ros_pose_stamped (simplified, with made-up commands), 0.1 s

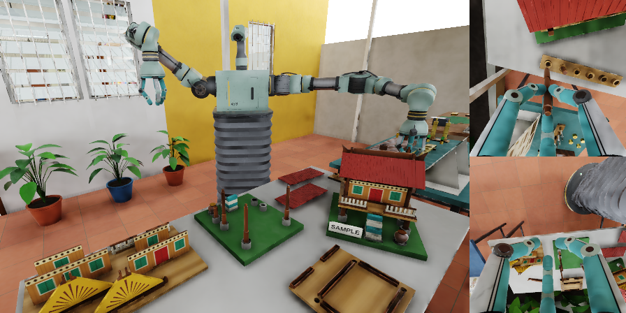R 375 -362 440, 0 0 -100, 0 100 0, 29, tips 0 -23 147, 20 11 147, -20 11 147. L 448 663 207, 1 0 -100, -15 -99 0, 6, tips 0 10 147, 10 -6 146, -10 -6 147. Base. Camera 1331 -58 530, -94 1 -33, 2 100 -2
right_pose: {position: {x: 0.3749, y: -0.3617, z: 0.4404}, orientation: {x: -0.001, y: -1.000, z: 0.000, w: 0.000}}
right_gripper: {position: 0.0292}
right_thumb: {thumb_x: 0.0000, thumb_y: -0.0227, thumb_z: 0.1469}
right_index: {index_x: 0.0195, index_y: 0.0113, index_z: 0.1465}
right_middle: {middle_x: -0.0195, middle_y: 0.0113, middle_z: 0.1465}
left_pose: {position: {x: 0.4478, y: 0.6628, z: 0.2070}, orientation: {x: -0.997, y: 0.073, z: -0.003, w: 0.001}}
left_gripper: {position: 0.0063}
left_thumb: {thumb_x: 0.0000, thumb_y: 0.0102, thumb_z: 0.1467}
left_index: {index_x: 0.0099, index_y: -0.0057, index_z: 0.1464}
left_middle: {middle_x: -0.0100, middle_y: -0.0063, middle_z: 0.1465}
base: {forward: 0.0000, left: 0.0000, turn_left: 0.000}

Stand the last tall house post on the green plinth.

right_pose: {position: {x: 0.3751, y: -0.3619, z: 0.4403}, orientation: {x: -0.001, y: -1.000, z: -0.001, w: 0.000}}
right_gripper: {position: 0.0295}
right_thumb: {thumb_x: 0.0000, thumb_y: -0.0226, thumb_z: 0.1469}
right_index: {index_x: 0.0198, index_y: 0.0115, index_z: 0.1467}
right_middle: {middle_x: -0.0198, middle_y: 0.0115, middle_z: 0.1467}
left_pose: {position: {x: 0.4482, y: 0.6619, z: 0.2711}, orientation: {x: -0.997, y: 0.073, z: -0.001, w: 0.001}}
left_gripper: {position: 0.0000}
left_thumb: {thumb_x: 0.0000, thumb_y: -0.0031, thumb_z: 0.1397}
left_index: {index_x: -0.0061, index_y: 0.0034, index_z: 0.1357}
left_middle: {middle_x: 0.0069, middle_y: 0.0034, middle_z: 0.1358}
base: {forward: -0.0001, left: 0.0001, turn_left: 0.000}
